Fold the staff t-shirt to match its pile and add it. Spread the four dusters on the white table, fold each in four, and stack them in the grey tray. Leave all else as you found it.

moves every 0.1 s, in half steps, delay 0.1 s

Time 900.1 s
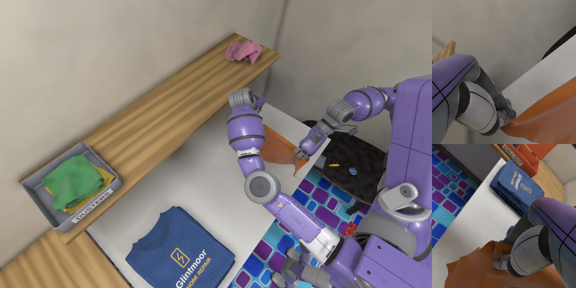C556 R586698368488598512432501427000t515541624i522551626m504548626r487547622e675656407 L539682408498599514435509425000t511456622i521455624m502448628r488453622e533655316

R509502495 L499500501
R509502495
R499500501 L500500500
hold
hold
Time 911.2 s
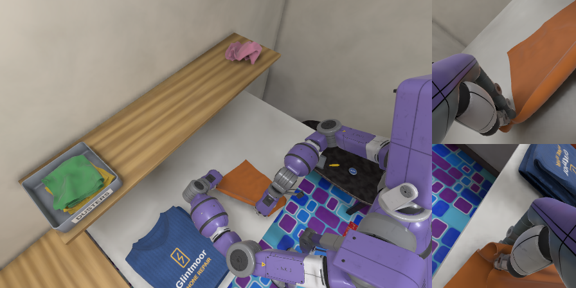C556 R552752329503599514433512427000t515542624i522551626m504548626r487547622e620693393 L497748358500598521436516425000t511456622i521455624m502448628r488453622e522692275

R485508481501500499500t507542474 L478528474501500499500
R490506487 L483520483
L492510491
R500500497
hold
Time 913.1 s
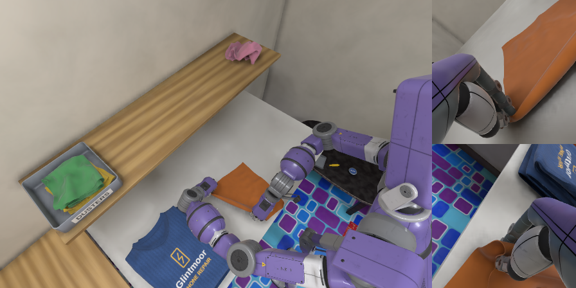C556 R549753325504599514433513427002t514540623i521557626m504559626r487561623e614693390 L492753354500598521436517425000t512458622i522447625m503442625r487442622e522693275

R500494500t500491501i500507500m500507500 L500496500t501509501i499492500m500493501r501495500e496492496
R500494500i500501500 L499494499t500501501i500498501
R499492501t500501500i500498500 L499492499t500498500i500502501m500501500
R500490500 L499492499i500502500m500501500
R499486499t500501500i500499500 L499488499t500499500
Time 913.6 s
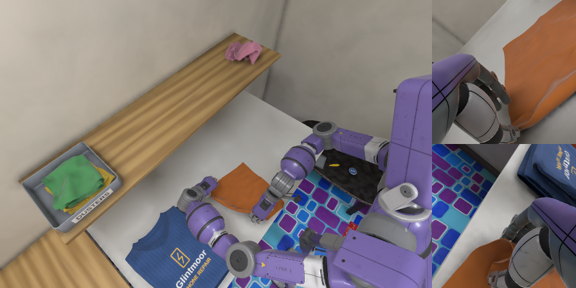C556 R549752325504599514433513427036t515521624i521572625m504572625r488571622e614693390 L493752353500598521436517425030t515476625i521430626m504431625r488432622e521692274

R499484499m500499500 L499484499
R497478500 L497480497
R499474499 L497478497
R499472499 L497474497
R499472499 L499476496
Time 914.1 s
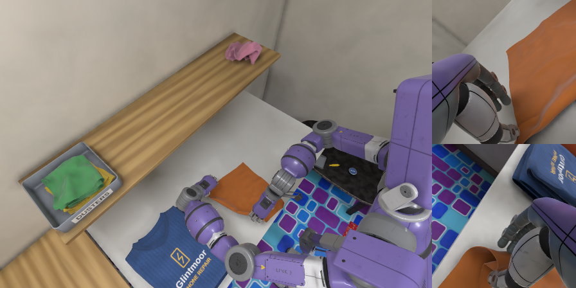C556 R549747325503599514433513427034t515522624i521571625m504571625r488571622e613691391 L492747353500598522436517425028t515475625i521432625m504432625r488431622e520690272

R499482499501500499500 L499482499
L500494500
R500500500 L500500500
hold
R500498503500502500500t500503500i500498500m500498500r500498500
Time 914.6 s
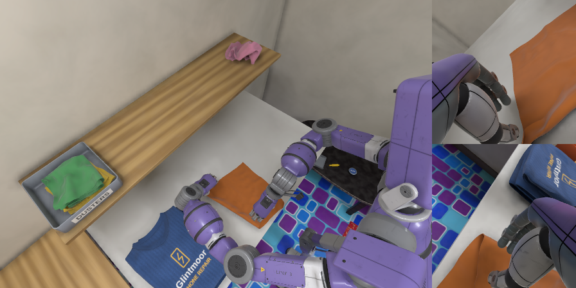C556 R549743325504599515433514427034t515522624i521571625m504571625r488571622e612689391 L492744352500598521436517425028t515475625i521432625m504432625r488431622e519689271

R500496508499506501500t500504500i500499500 L500498500501494499500
R498492518499512501500t501514497i500493499m500496499r500498500 L500496500500488497500
R496488531496522501500t500502500i500499500m500499500 L501492499497480497500
R495486541496528501500t499498500 L503490500497476497500
R495484547496532501500 L504490499497474497500
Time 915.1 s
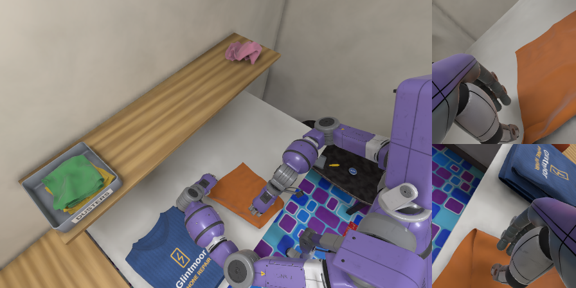C556 R548741330505599512425512435022t516530623i521567625m504568625r488569622e615689393 L492743352499598521445517419028t515475625i521432625m504432625r488431622e519690268

R493484545496532501500 L503490500497474494500
R493484545494532503500 L501490499497472494500
R495488547494532503500 L503492500496472496500
R493490545496530501500e525494515 L504494499497472497500
R493490545496530501500e521492513 L504492499497472497500e496492473
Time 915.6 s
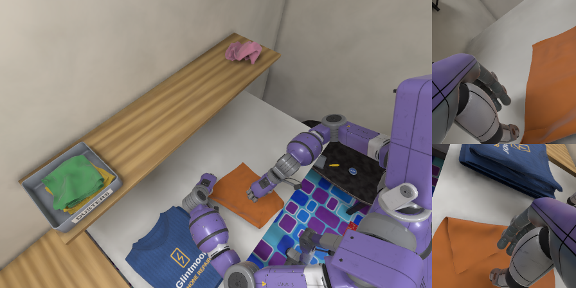C556 R547737341506600506409508459028t515526624i521569625m504568625r488569622e623689397 L493740352499598517466516407028t515475625i521432625m504432625r488431622e519691260

R492490546496532501500 L503494497499472496500e495490474
R495496544496532501500 L503494500499474496500
R493498545497532503500 L503496500499472496500
R492498544498530504500 L503498500499470496500
R490500542500532506500 L504500499499470496500
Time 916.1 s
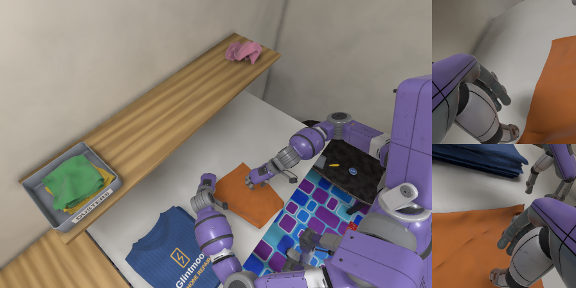C556 R545736353505600501401505485028t515526624i521569625m504568625r488569622e628688399 L493739352498599515492515401028t515475625i521432625m504432625r488431622e518689254

R490500542500532506500 L504500499499470496500
R492500544500530506500 L504500499499470496500
R492500544500532506500 L506500500499470496500
R493504542500532506500 L506500500499470496500
R492502544500532506500 L504498499499468496500
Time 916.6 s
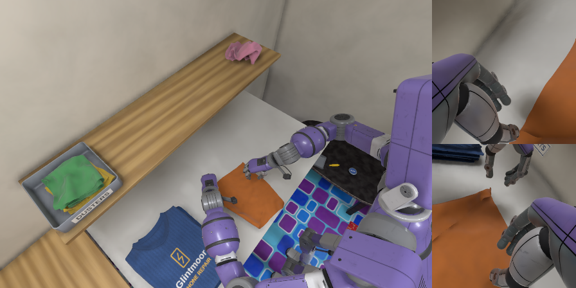C556 R543736364500600499401500514028t515526624i521569625m504568625r488569622e632690399 L495739352498599514519514403028t515475625i521432625m504432625r488431622e519689250

R490504542500530506500 L506500497499468496500
R489504544500532506500 L507500499500468497500
R489504541501532504500e497504497 L506500500500470497500
R489506541501532504500 L506500500499470496500
R489506541500530506500 L506498500499470496500
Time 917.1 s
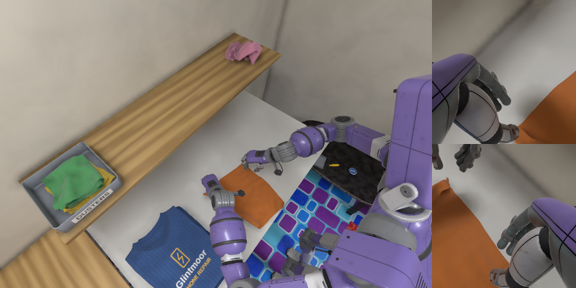C556 R540737375496600500409496541028t515526624i521569625m504568625r488569622e633692398 L496739351497599512545512412028t515475625i521432625m504432625r488431622e521693250

R489508541500532506500 L506498500499468496500
R489508541500532506500 L507500502499470499500
R488510539500530506500 L508502500499472499500
R491510534501524504500 L507500499499476499500
R494506525501518504500 L504498499500482497500
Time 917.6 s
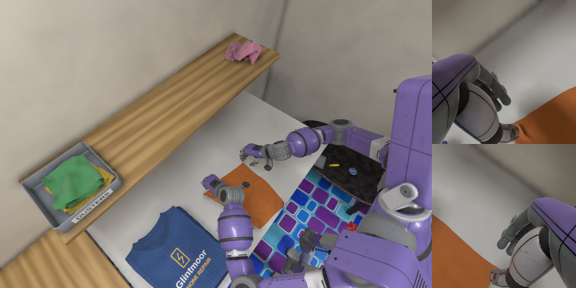C556 R537739385491600501424492564028t515526624i521569625m504568625r488569622e632695396 L498739351497599511567510427028t515475625i521432625m504432625r488431622e524697252

R495504513501510501500 L501500499499490499500
R498502504
hold
L500500500500500500500
L500502503
R497506503499502499500 L496508507500502500500
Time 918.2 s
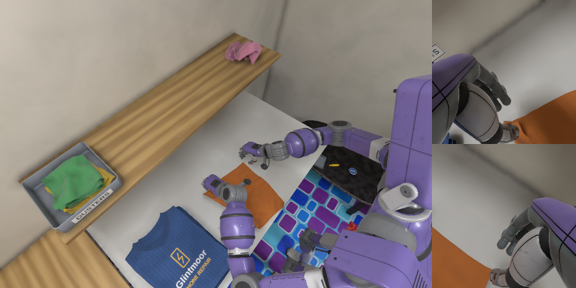C556 R536739388490599502428491569028t515526624i521569625m504568625r488569622e631696395 L498739351497599510572509431028t515475625i521432625m504432625r488431622e524699254

R493516504 L491516514500506500500e496496510
R489526505497504497500 L488524522501510499500
R486534505496506496500 L487532527501514499500
R487538504494506497500e483506488 L487538527501514499500
R490540504494506497500e488506490 L488542522501514499500
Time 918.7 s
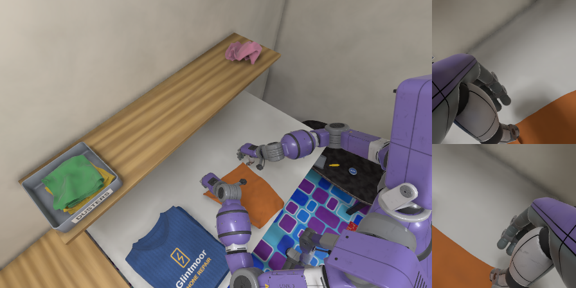C556 R534745389493600500430495572028t515526624i521569625m504568625r488569622e628698393 L496744356499599511566509426028t515475625i521432625m504432625r488431622e524699257

R494540503497504497500e490510490 L490542521501510499500
R496540501499504499500e493512487 L492544518500508500500
R499532501499502499500 L495536513
R497522500 L497526508
R500514500 L500516503500502500500
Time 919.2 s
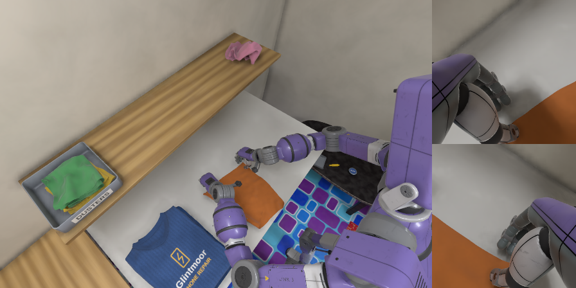C556 R533755390495600498433498574028t515526624i521569625m504568625r488569622e626700391 L494755361500599511561508421028t515475625i521432625m504432625r488431622e526700263

hold
L500500500
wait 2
R500504500
R500506500
R500508500
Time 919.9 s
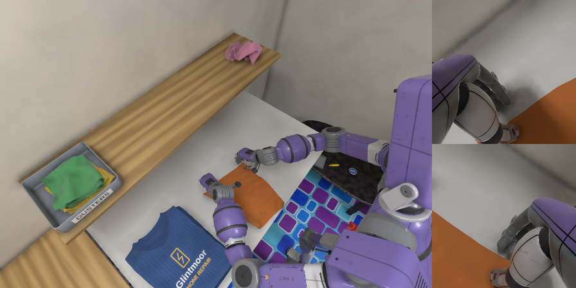C556 R533756389495600498432498574028t515526624i521569625m504568625r488569622e626700390 L494756361500599511560508420028t515475625i521432625m504432625r488431622e526701264

R500508500
R500508500
R500506500
R500508500
hold
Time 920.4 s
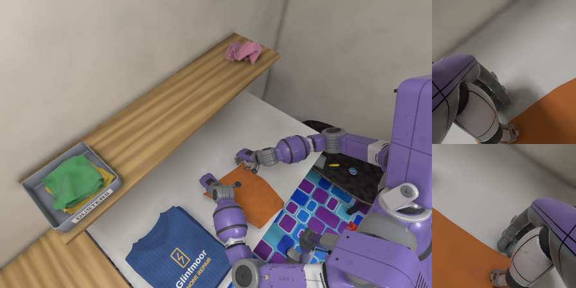C556 R533758390495600498432498574028t514525624i521569625m504568625r488569622e626701389 L494756361500599511560508420028t515475625i521432625m504432625r488431622e526701264

Rt501500501
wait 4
Rt501505500i500496500m500495500r500495500
Rt501506500
Ri500496500m500495500r500495500
R500508500t501506500i500496500m500495500r500495500
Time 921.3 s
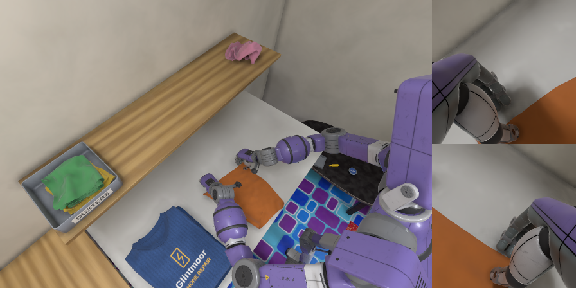C556 R533757389495600497432499574022t515528625i521565625m504564625r488565622e626701389 L494756361500599511560508420028t515475625i521432625m504432625r488431622e526701264

Rt500506500i500496500m500495500r500495500
Rt500506500i500496500m500495500r500495500
R501506501t500507499i500496500m500494499r500495500
Rt500507499i500496500m500495500r500495500
R501508501t500506499i500496500m500495500r500495500
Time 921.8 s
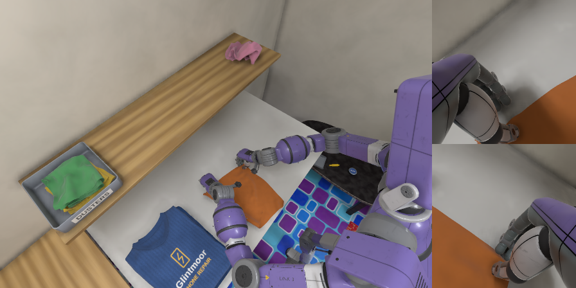C556 R533757389495600497432499574008t515535625i521560625m504556625r488557622e626701389 L494756361500599511560508420028t515475625i521432625m504432625r488431622e526701264

Rt500505500i500495500m500495500r500495500
Rt500504500i500495500m500495500r500495500
Rt500504500i500495500m500495500r500495500
Rt500503500i500494500m500495500r500495500
Rt500502499i500494499m500495499
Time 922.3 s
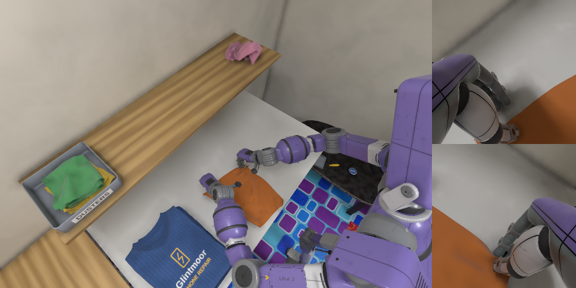C556 R532757389494600498432498574000t515538625i521554626m504551626r488550622e626701389 L494756361500599511560508420028t515475625i521432625m504432625r488431622e526701264

Rt500502499i500493498
Rt502521492i498489495m501493496
Rt504537483i497481491m501489494
R503510497t507547472i497474485m502486491
hold
Ri496475486
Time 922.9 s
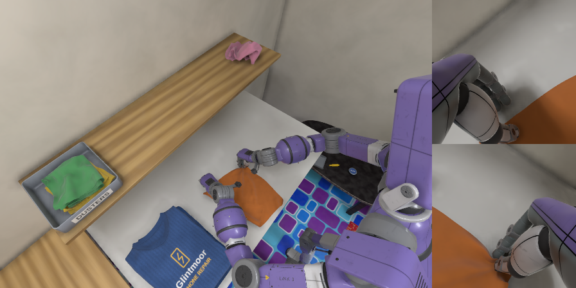C556 R532757389494600498432498574000t513541624i522551625m502549626r488547622e626701389 L494756361500599511560508420028t515475625i521432625m504432625r488431622e526701264

Rt508543474
hold
hold
hold
R500508500
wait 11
L497502500
L494502497500498500500
L492502494
L490504493500498500500
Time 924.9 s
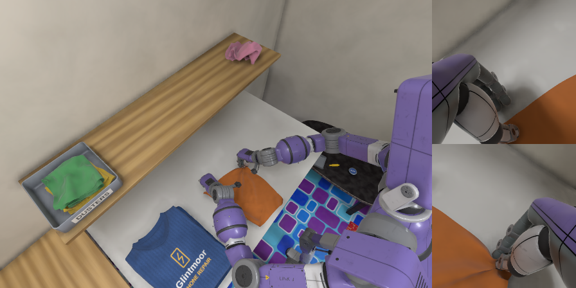C556 R532758389495600498432498574000t513542624i522550625m503550626r488547622e626701389 L493756361500599511560509421028t515475625i521432625m504432625r488431622e526701264

L490504493501498499500
L490502493501496499500
L490502493500496500500
L490502493
L492502491499498501500
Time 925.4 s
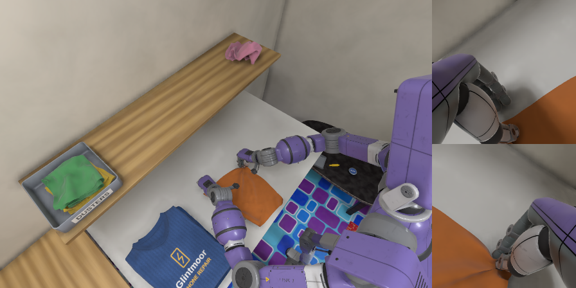C556 R532758389495600498432498574000t513542624i522550625m503550626r488547622e626701389 L491756359500599512562509422028t515475625i521432625m504432625r488431622e526701262

L492500491499496501500
L492502491
L490502493500496500500
L492502491
L492500491500496500500
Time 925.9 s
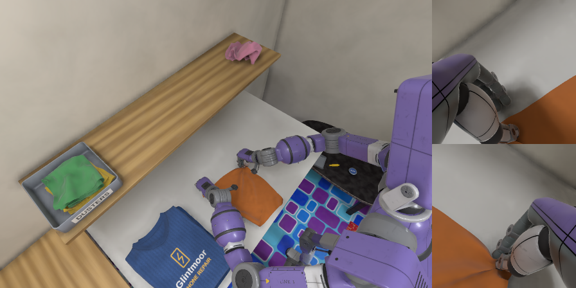C556 R532758389495600498432498574000t513542624i522550625m503550626r488547622e626701389 L489757356499599511564509424028t515475625i521432625m504432625r488431622e526701261

L492500491
L490500493499498501500
L490500493499498501500
L492500491499496501500
L492502491500496500500
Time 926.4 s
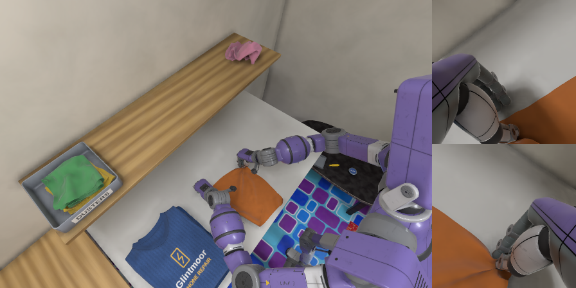C556 R532758389495600498432498574000t513542624i522550625m503550626r488547622e626701389 L487756354499599510566509426028t515475625i521432625m504432625r488431622e526700260

L493502490499496499500
L493502490497494497500
L496500490497494497500
L497500491497496497500
R501506499 L497502489497496497500
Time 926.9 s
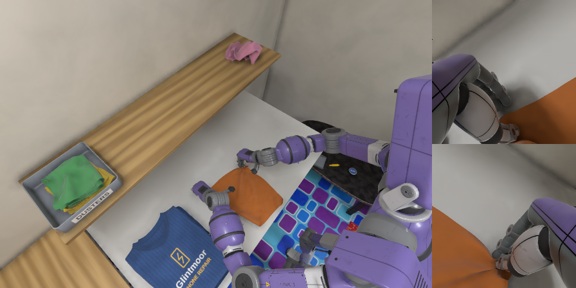C556 R532758389495600498432498574000t513542624i522550625m503550626r488547622e626701389 L485757351499600509570507429028t515475625i521432625m504432625r488431622e526700259

L499502490497496497500
L500502489497496497500
L500500492497496497500
hold
hold
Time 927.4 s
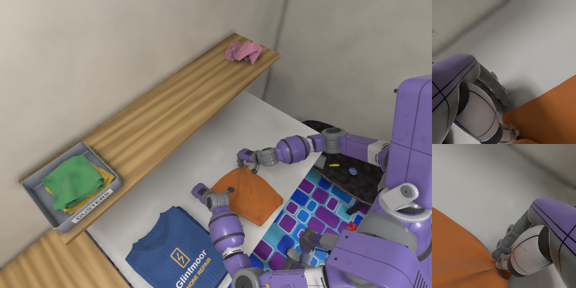C556 R533758389495600498432498574000t513542624i522550625m503550626r488547622e626701389 L485757349501600507572504431028t515475625i521432625m504432625r488431622e525700257

hold
L500502500
L500506500
L500508500
L499510501
L500512500
hold
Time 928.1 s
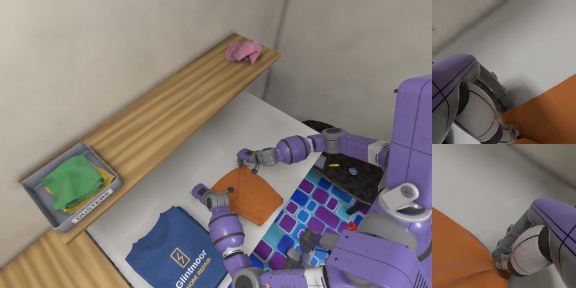C556 R533758389495600498432498574000t513542624i522550625m503550626r488547622e626701389 L485757348502600507572503431029t515475625i521432625m504432625r488431622e526700258

hold
L500510500
hold
Lt500499499
hold
L500508500
Lt500498500
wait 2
Lt500497500i500504500m500504500r500505500
Lt500496500i500505500m500505500r500506500
Lm500505500r500506500
